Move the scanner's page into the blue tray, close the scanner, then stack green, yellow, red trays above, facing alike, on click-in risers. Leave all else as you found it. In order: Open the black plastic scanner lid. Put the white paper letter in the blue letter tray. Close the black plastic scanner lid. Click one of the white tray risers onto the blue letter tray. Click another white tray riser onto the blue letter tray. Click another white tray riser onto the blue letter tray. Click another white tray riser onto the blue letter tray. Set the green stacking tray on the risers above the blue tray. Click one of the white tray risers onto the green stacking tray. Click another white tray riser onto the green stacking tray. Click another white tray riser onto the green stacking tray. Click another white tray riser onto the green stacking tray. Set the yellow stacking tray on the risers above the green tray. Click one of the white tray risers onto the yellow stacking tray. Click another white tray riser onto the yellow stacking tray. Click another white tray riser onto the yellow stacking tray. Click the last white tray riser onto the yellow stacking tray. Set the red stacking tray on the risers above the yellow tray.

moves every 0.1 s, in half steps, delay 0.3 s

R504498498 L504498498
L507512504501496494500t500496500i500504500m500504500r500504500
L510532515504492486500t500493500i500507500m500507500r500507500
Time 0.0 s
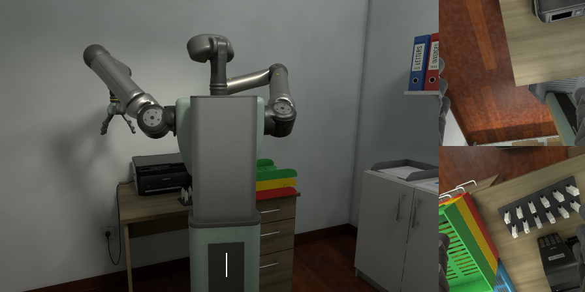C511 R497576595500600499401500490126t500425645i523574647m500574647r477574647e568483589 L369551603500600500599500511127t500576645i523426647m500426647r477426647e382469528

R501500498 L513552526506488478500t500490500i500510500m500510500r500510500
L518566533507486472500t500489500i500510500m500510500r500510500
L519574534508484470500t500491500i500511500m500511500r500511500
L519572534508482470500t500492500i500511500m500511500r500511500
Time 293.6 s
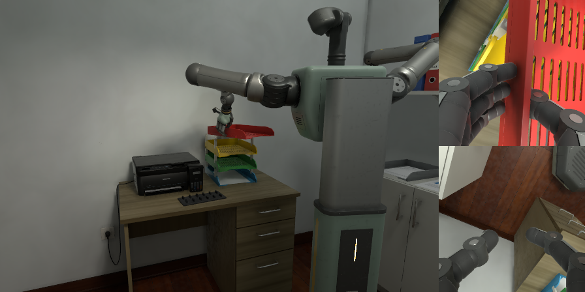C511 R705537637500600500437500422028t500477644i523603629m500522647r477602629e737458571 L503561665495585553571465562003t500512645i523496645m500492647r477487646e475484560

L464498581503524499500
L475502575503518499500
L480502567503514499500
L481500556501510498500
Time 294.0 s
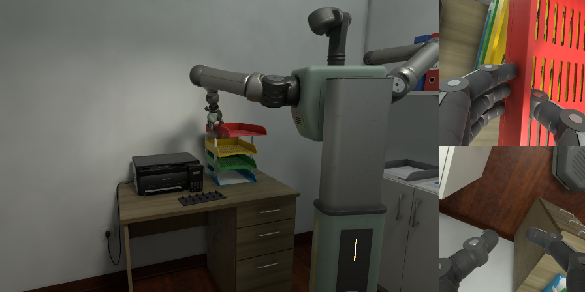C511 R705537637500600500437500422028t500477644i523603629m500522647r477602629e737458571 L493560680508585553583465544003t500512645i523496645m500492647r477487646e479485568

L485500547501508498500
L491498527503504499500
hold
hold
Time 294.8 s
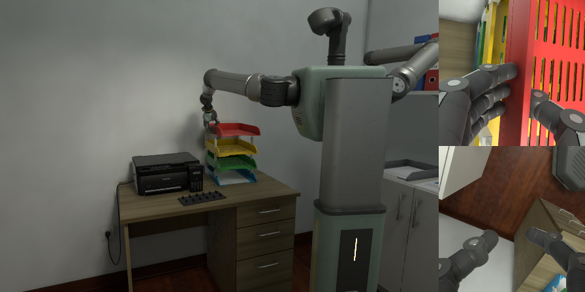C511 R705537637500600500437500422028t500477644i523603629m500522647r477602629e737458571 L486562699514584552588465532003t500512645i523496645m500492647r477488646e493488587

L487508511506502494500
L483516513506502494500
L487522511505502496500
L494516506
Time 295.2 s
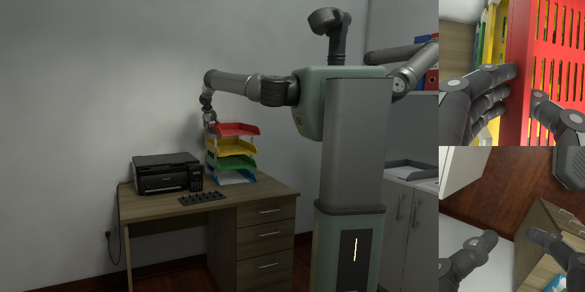C511 R705537637500600500437500422028t500477644i523603629m500522647r477602629e737458571 L486562699515584552588464532003t500512645i523496645m500492647r477488646e493489587

L498506499
hold
hold
hold
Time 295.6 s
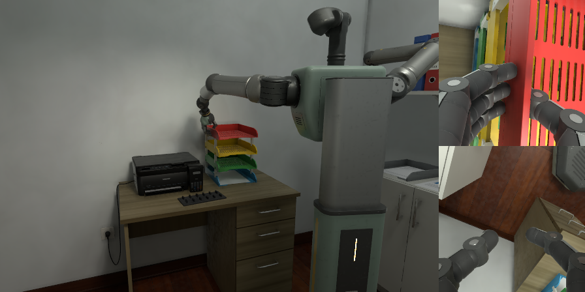C511 R705537638500600500437500422028t500477644i523603629m500522647r477602629e737458571 L483567703518582554587462530003t500512645i523496645m500492647r477488646e495493590

hold
hold
L505496496
hold
hold
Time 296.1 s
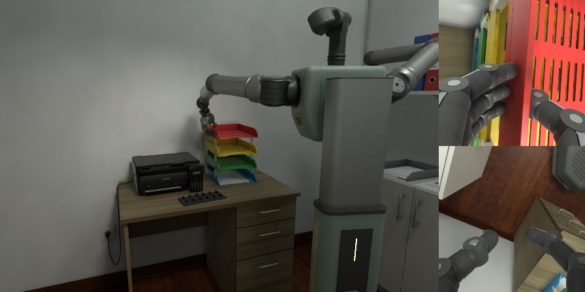C511 R705537637500600500437500422028t500477644i523603629m500522647r477602629e737458571 L483567703518582554587462530003t500512645i523496645m500492647r477488646e495493590

hold
Lt500467479m500524487
L502500497
L502506497
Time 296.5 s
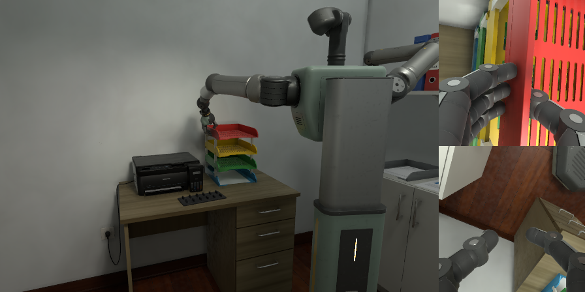C511 R705537637500600500437500422028t500477644i523603629m500522647r477602629e737458571 L484566703518582554587462530003t500512645i523496645m500492647r477488646e495493590

L502508497
L503510495
L504508498500500500500
L504508498499500502500
L505508496497500505500
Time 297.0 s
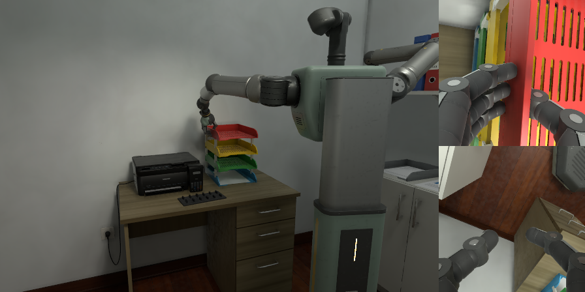C511 R705537637500600500437500422028t500477644i523603629m500522647r477602629e737458571 L483568703518582554587462530003t500512645i523496645m500492647r477488646e495494590

L506512497499500506500
L502496497502500497500
hold
hold
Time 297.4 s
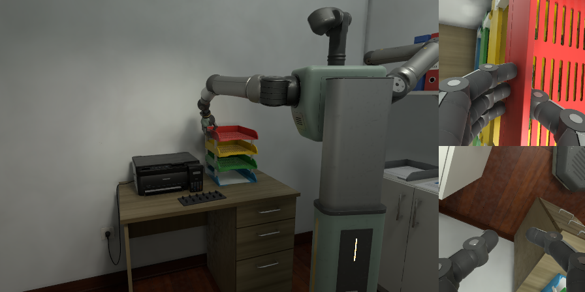C511 R705537637500600500437500422028t500477644i523603629m500522647r477602629e737458571 L484569703515583554588464530003t500512645i523496645m500492647r477488645e496494591

hold
hold
hold
L502498497500500500500t500479489i500507497m500515493r500510496
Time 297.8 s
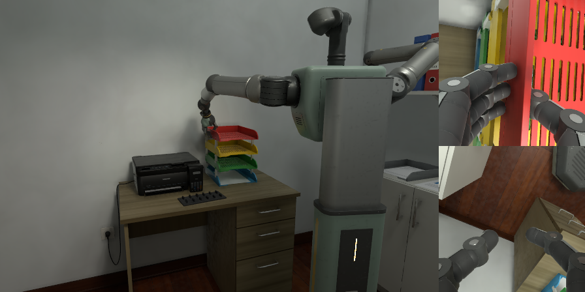C511 R705537637500600500437500422028t500477644i523603629m500522647r477602629e737458571 L484569703516583554588464530003t500512645i523496645m500492647r477488645e495494590

Lt500496498i500501499m500503499r500502499
Lt500501500i500499500m500499500r500499500
L502498497
Lt500500499i500499500m500499500r500499500
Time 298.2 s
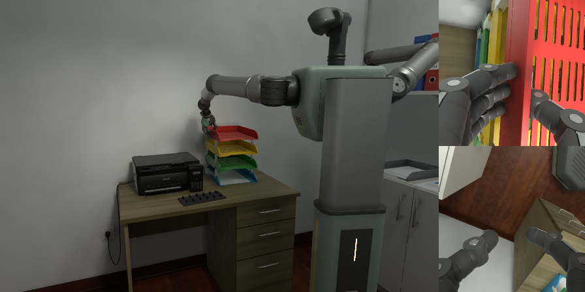C511 R705537637500600500437500422028t500477644i523603629m500522647r477602629e737458571 L484569703515583554588464530003t500512645i523496645m500492647r477488645e495494590

Lt500500499i500499500
Lt500503500i500496500m500496500r500496500
Lt500508500i500487501m500489499r500491500
Lt500512500i500483501m500484499r500487501
Lt500512500i500484501r500487501
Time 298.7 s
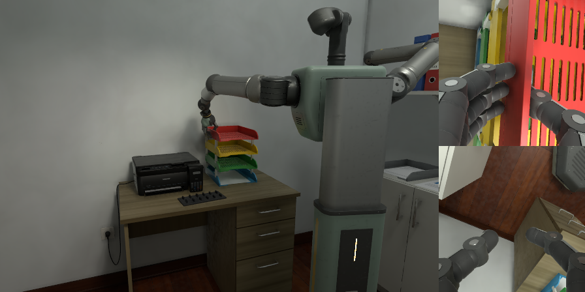C511 R705537637500600500437500422028t500477644i523603629m500522647r477602629e737458571 L484569703516583554588464530008t500515645i523494645m500489647r477486646e495494590

Lt500509500i500488501m500491500r500490501
Lr500495500
Lt500503500r500499500
Lr500501500
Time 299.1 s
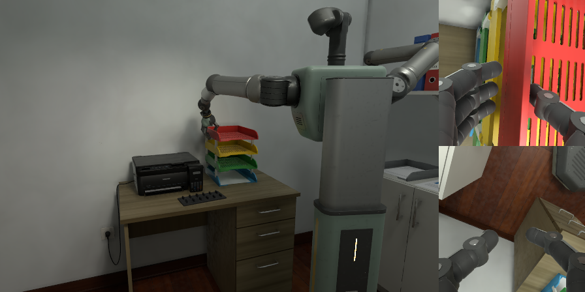C511 R705537637500600500437500422028t500477644i523603629m500522647r477602629e737458571 L484569703516583554588464530027t500522645i523481646m500478646r477476646e495494590

Lr500502500
Lr500502500
L502488497
L502466497
L500444496
L501434491
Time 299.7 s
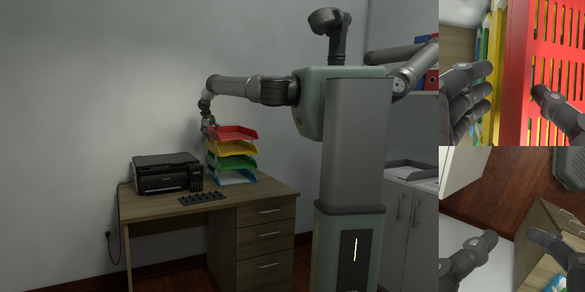C511 R705537637500600500437500422028t500477644i523603629m500522647r477602629e737458571 L484569703516583554588464530040t500529645i523472647m500472646r477471647e495494590

L501438475
L502454441
L502470413498500499500
L503474400
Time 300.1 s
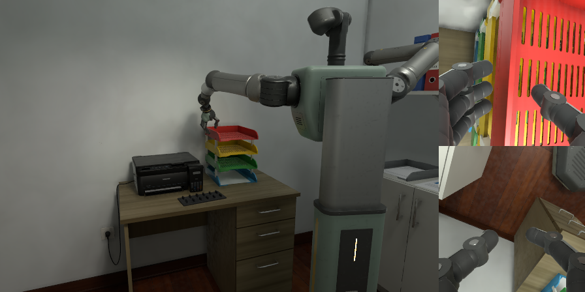C511 R705537637500600500437500422028t500477644i523603629m500522647r477602629e737458571 L484559702516583554588464530040t500530645i523472647m500472646r477472647e495489589

L504476401
L504478401
L507478409
L505480420
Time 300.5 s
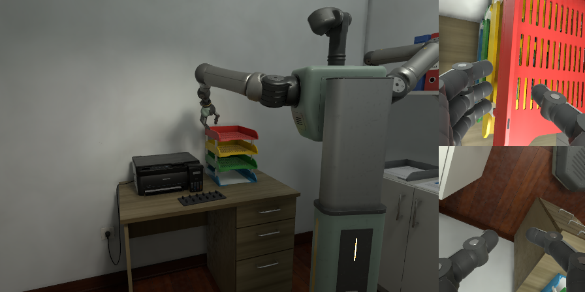C511 R705537637500600500437500422028t500477644i523603629m500522647r477602629e737458571 L485551687516583554588464531040t500530645i523472647m500472646r477472647e482483572

L505486440
L502492469
hold
hold
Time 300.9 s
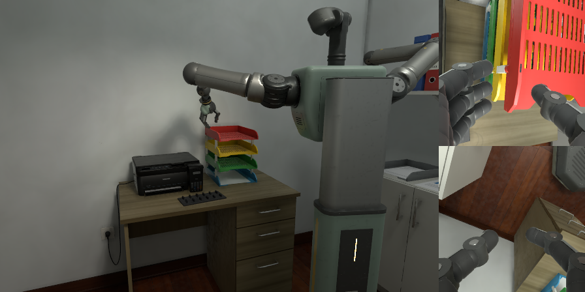C511 R705537637500600500437500422028t500477644i523603629m500522647r477602629e737458571 L486547669516583554588464530040t500530645i523472647m500472646r477472647e472484553

hold
hold
hold
L499496495
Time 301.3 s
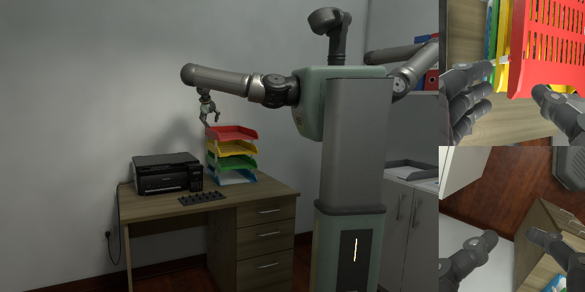C511 R705537637500600500437500422028t500477644i523603629m500522647r477602629e737458571 L486546664516583554588464530040t500530645i523472647m500472646r477472647e471485550

hold
hold
hold
hold
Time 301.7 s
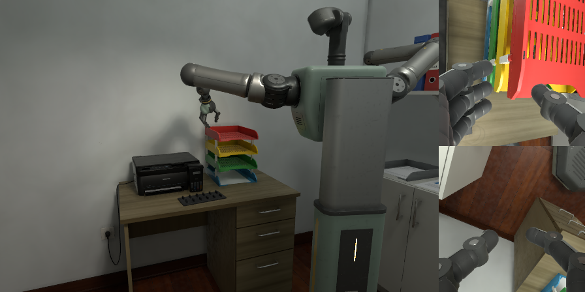C511 R705537637500600500437500422028t500477644i523603629m500522647r477602629e737458571 L486546664516583553588464530040t500530645i523472647m500472646r477472647e471485550

hold
hold
hold
hold
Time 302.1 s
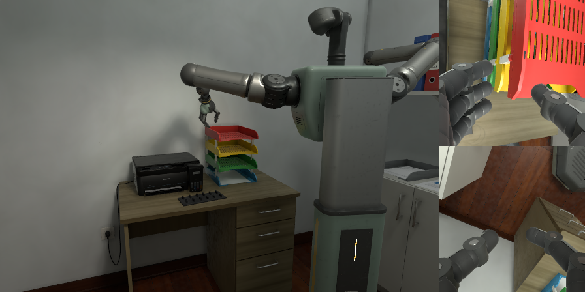C511 R705537637500600500437500422028t500477644i523603629m500522647r477602629e737458571 L486546664516583553588464530040t500530645i523472647m500472646r477472647e471485550

hold
hold
hold
hold
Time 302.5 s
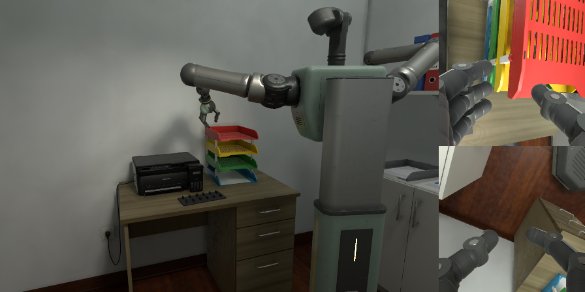C511 R705537637500600500437500422028t500477644i523603629m500522647r477602629e737458571 L486546664516583553588464530040t500530645i523472647m500472646r477472647e471485550

done
